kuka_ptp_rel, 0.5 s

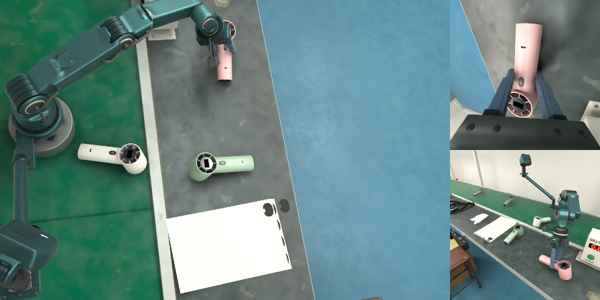R joints -25 67 36 -3 54 -54, 475 168 35, 36 13 -92, -92 19 -34, 38. Camera 193 -513 1260, 18 31 -93, 98 -15 14

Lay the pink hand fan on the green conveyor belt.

PTP_REL {A1 -0.10, A2 -9.21, A3 3.59, A4 0.15, A5 5.64, A6 -0.21}
GRIP(0.2)
